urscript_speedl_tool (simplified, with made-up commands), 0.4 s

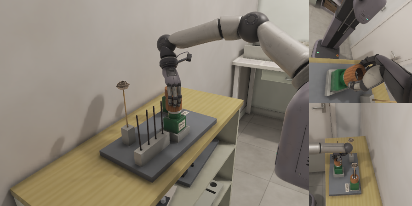R 55 382 818, 0 100 0, 10 0 -99, 50, tips 13 8 105, 18 70 105, 4 72 105, -11 67 102. Base. Camera 548, -2 43 90, 100 5 0

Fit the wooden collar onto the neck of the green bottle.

speedl(in_tool([0.001, 0.001, 0.023, 0.00, 0.00, 0.00]), a=5)
rq_move(143)
set_thumb([0.000, 0.000, 0.000])
set_index([0.000, 0.000, 0.000])
set_middle([0.000, 0.000, 0.000])
set_ring([0.000, 0.000, 0.000])
set_base([0.000, 0.000, 0.000])
